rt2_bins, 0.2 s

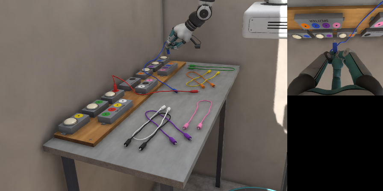R 560 -228 161, 71 1 -71, 58 57 59, 18, tips 0 20 116, -4 5 131, 6 6 143, 15 -15 89, -8 -3 143. Base. Camera 79 1074 473, 41 -83 -38, -91 -42 -5

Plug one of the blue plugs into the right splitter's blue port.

0 138 95 111 125 117 132 231 128 128 128 128 128 128 128 128 128 128 128 128 128 128 128 128 128 128
